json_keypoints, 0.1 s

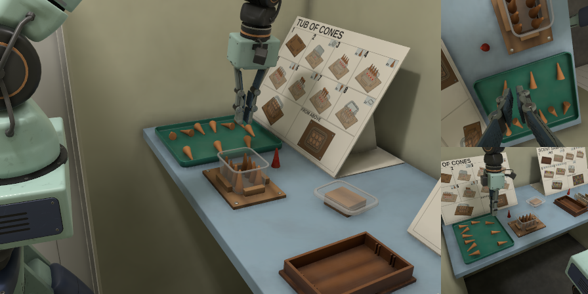R 488 268 95, -7 11 -99, -100 -6 7, 10. Camera 128 -667 476, 28 86 -42, 95 -31 0
{"arm": {"points": [496.4, 255.5, 214.5, 502.5, 269.1, 94.4, 472.6, 267.4, 96.5]}}

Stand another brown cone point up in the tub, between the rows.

{"arm": {"points": [517.2, 295.7, 207.5, 527.9, 310.8, 88.0, 498.0, 309.6, 88.9]}}
